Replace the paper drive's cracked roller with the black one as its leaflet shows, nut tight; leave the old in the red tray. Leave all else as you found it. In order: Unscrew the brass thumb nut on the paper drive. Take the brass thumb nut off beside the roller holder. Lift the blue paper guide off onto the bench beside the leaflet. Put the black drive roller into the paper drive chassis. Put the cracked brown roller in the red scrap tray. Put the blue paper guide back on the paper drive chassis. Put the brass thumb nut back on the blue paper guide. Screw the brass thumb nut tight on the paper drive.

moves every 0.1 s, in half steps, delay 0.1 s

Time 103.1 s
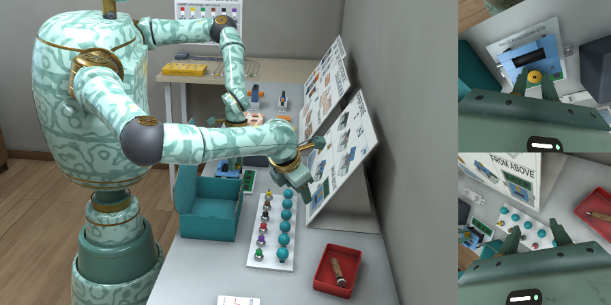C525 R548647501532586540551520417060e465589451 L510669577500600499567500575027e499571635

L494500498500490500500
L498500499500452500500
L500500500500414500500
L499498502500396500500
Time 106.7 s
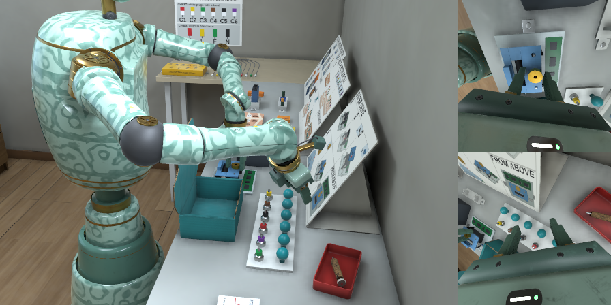C525 R548647501532586540551520417060e464589451 L509669577500600500590500457037e496597646

L500498500500502500463
L500498500500510500500
L500498500500538500500
L497500501500568500500
L497500501500592500500
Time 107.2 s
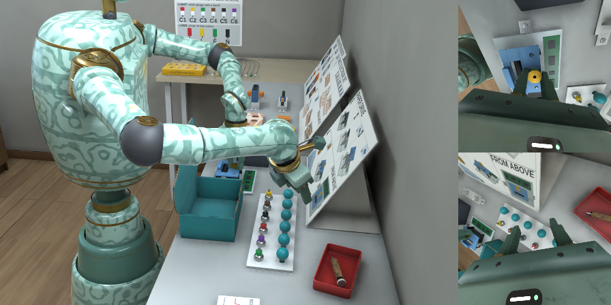C525 R548647501532586540551520417060e465589451 L509669577500600500585499447025e496596646

L497500501501608498500
L497500501501614498500
L497500501501614498500
L496500500501616498500
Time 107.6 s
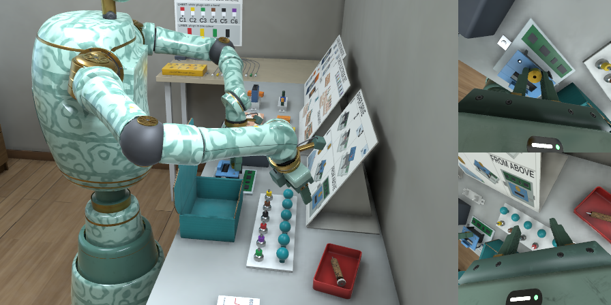C525 R548647501532586540551520417060e465589451 L509669577500600499518499402025e498590644

L496500499501616498500
L496500499501614498500
L496500499501614498500
L496500499501614498500
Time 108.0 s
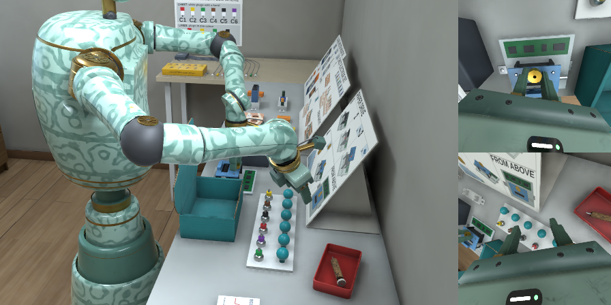C525 R548647501532586540551520417060e465589451 L509669577500600500440500420025e498584642

L496500499501616498500
L496500499501616498500
L496500499501616498500
L496500499501614498500
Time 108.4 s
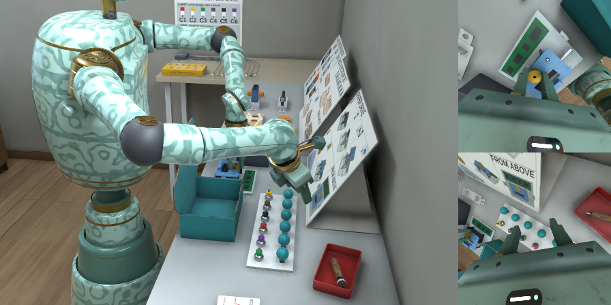C525 R548647501532586540551520417060e465589451 L510669577500600500402500480025e499581640

L494500498501614498500
L494500498501616498500
L494500498501612498500
L494500498501600498500
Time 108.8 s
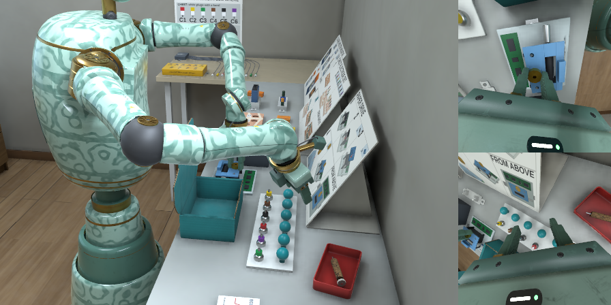C525 R548647501532586540551520417060e465589451 L510669577500600500419500558025e499577638

L494500498501586498500
L494500498500570500500
L494500498500554500500
L494500498500538500500
